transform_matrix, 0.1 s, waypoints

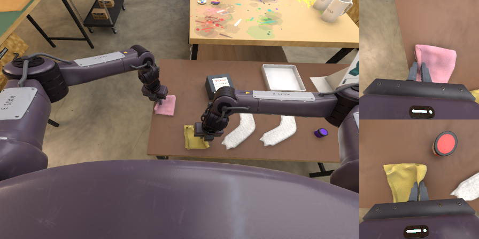R 359 -95 16, 7 6 -100, 6 -100 -6, 3. L 539 131 16, 4 -7 -100, -20 -98 6, 10. Base. Camera 119 3 658, 45 2 -89, 5 -100 0
right matrix: 0.995 0.063 0.073 0.359 0.058 -0.996 0.062 -0.095 0.077 -0.058 -0.995 0.016; gripper: 0.003
left matrix: 0.980 -0.197 0.042 0.539 -0.193 -0.979 -0.068 0.131 0.055 0.058 -0.997 0.016; gripper: 0.010
base: 0.000 0.000 0.000

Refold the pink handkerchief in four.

right matrix: 0.995 0.075 0.065 0.359 0.072 -0.996 0.057 -0.090 0.069 -0.052 -0.996 0.036
left matrix: 0.981 -0.183 0.068 0.539 -0.176 -0.979 -0.105 0.127 0.086 0.091 -0.992 0.037; gripper: 0.005
